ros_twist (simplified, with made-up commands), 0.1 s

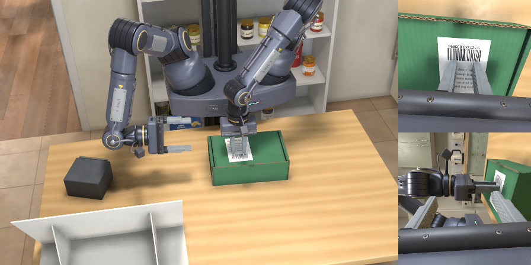R 403 -206 198, 11 99 -7, 13 -8 -99, 88. L 387 -43 94, 0 0 -100, -10 -99 0, 24. Base. Camera 1670 -325 1218, -78 9 -62, 16 99 -5

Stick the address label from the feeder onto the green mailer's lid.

right_twist: {linear: {x: 0.000, y: 0.000, z: 0.000}, angular: {x: 0.00, y: 0.00, z: 0.00}}
right_gripper: {position: 0.088}
left_twist: {linear: {x: 0.007, y: -0.002, z: 0.003}, angular: {x: 0.00, y: 0.00, z: 0.00}}
left_gripper: {position: 0.024}
cmd_vel: {linear: {x: 0.000, y: 0.000}, angular: {z: 0.00}}
